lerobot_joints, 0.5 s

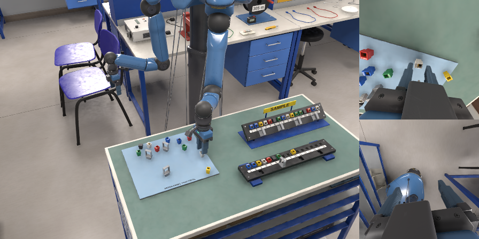R joints 44 -13 124 0 -111 -19, 271 -400 -7, 0 0 -100, -42 -91 0, 94. L joints 21 18 99 0 -113 132, 512 384 59, 7 3 -100, 45 89 6, 32. Torso joints 697. Base. Camera 1506 953 1148, -64 -45 -62, -56 83 -3
{"right_j1.pos": 43.8, "right_j2.pos": -13.0, "right_j3.pos": 123.5, "right_j4.pos": -0.2, "right_j5.pos": -110.5, "right_j6.pos": -18.8, "right_grip.pos": 100, "left_j1.pos": 21.3, "left_j2.pos": 18.1, "left_j3.pos": 99.3, "left_j4.pos": 0.0, "left_j5.pos": -113.2, "left_j6.pos": 131.6, "left_grip.pos": 34, "t1.pos": 697.1, "forward.pos": 0.0, "left.pos": 0.0, "turn_left.pos": 0.0}

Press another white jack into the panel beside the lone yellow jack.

{"right_j1.pos": 43.8, "right_j2.pos": -13.0, "right_j3.pos": 123.6, "right_j4.pos": -0.1, "right_j5.pos": -110.5, "right_j6.pos": -18.8, "right_grip.pos": 100, "left_j1.pos": 21.3, "left_j2.pos": 19.4, "left_j3.pos": 93.4, "left_j4.pos": 0.0, "left_j5.pos": -113.0, "left_j6.pos": 131.2, "left_grip.pos": 0, "t1.pos": 697.2, "forward.pos": -0.1, "left.pos": 0.1, "turn_left.pos": 0.0}
